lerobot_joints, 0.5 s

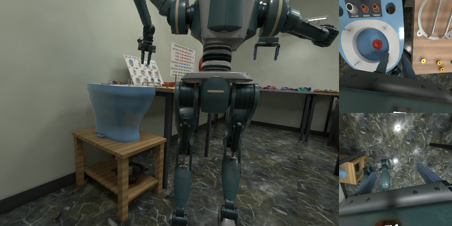R joints 57 66 -38 126 92 -115 55, 346 -297 1024, -1 0 -100, 0 -100 0, 110. L joints 13 134 -43 131 100 -42 68, 268 472 965, 12 14 -98, 76 -65 0, 35. Torso joints 392. Base. Camera -879 55 846, 96 19 -18, 21 -98 5
{"right_j1.pos": 57.5, "right_j2.pos": 66.3, "right_j3.pos": -38.4, "right_j4.pos": 126.0, "right_j5.pos": 92.5, "right_j6.pos": -114.7, "right_j7.pos": 54.8, "right_grip.pos": 100, "left_j1.pos": 12.9, "left_j2.pos": 133.7, "left_j3.pos": -43.2, "left_j4.pos": 131.3, "left_j5.pos": 100.4, "left_j6.pos": -42.1, "left_j7.pos": 68.4, "left_grip.pos": 32, "t1.pos": 391.8, "forward.pos": 0.0, "left.pos": 0.0, "turn_left.pos": 0.0}

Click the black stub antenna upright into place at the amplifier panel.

{"right_j1.pos": 57.5, "right_j2.pos": 66.3, "right_j3.pos": -38.4, "right_j4.pos": 126.0, "right_j5.pos": 92.5, "right_j6.pos": -114.7, "right_j7.pos": 54.7, "right_grip.pos": 100, "left_j1.pos": 12.9, "left_j2.pos": 133.7, "left_j3.pos": -43.2, "left_j4.pos": 131.3, "left_j5.pos": 100.4, "left_j6.pos": -42.1, "left_j7.pos": 68.4, "left_grip.pos": 32, "t1.pos": 391.8, "forward.pos": -138.3, "left.pos": 67.1, "turn_left.pos": -4.5}
